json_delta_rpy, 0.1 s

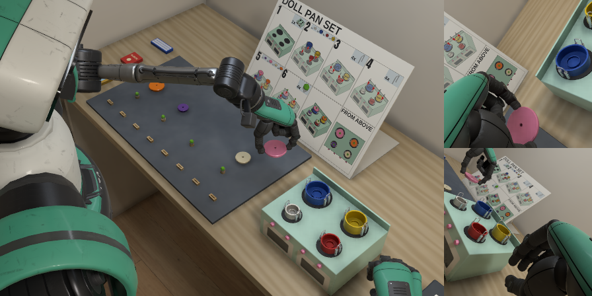R 538 -171 136, 21 46 -87, 36 79 50, 12, tips 15 33 124, 21 60 125, 4 61 125, -12 61 122, -28 63 109. L 513 206 132, 0 -1 -100, -99 17 0, 31, tips 15 -14 124, 15 -75 125, 7 -45 64, -10 -41 58, -22 -42 52. Base. Camera 99 -584 1029, 24 66 -71, 94 -34 0

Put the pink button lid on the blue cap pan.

{"left": {"position": {"x": 8.8, "y": -22.4, "z": 4.2}, "grip": 0.17}}
